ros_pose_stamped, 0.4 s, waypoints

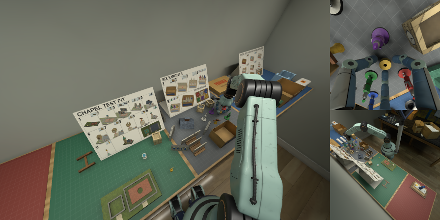R 488 -388 22, -1 1 -100, 51 -86 -1, 39, tips 0 -28 146, 24 14 146, -24 14 146. Base. Camera 51 187 656, 66 -19 -73, -28 -96 0
pose: {position: {x: 0.4878, y: -0.3881, z: 0.0218}, orientation: {x: -0.964, y: -0.267, z: 0.002, w: 0.004}}
gripper: {position: 0.0395}
thumb: {thumb_x: 0.0000, thumb_y: -0.0283, thumb_z: 0.1463}
index: {index_x: 0.0241, index_y: 0.0138, index_z: 0.1461}
middle: {middle_x: -0.0235, middle_y: 0.0137, middle_z: 0.1462}
base: {forward: 0.0000, left: 0.0000, turn_left: 0.000}

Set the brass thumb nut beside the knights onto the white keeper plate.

pose: {position: {x: 0.4875, y: -0.3881, z: 0.0173}, orientation: {x: -0.963, y: -0.268, z: 0.002, w: 0.004}}
gripper: {position: 0.0347}
thumb: {thumb_x: 0.0000, thumb_y: -0.0229, thumb_z: 0.1469}
index: {index_x: 0.0212, index_y: 0.0116, index_z: 0.1467}
middle: {middle_x: -0.0197, middle_y: 0.0113, middle_z: 0.1468}
